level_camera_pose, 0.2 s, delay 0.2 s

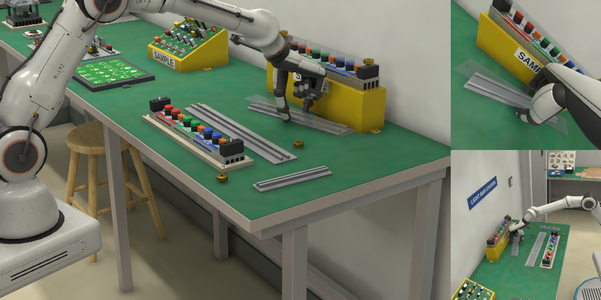R 168 664 1789, 3 100 2, 79 -4 61, 27, tips 22 33 176, 22 100 178, 9 62 91, -14 59 81, -31 59 73. Base. Camera 688, -1 39 92, 100 3 0
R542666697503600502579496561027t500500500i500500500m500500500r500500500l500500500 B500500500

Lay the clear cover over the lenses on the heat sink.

R542664697503600502579496561013t501518496i502482496m500502498r500502498l500501499
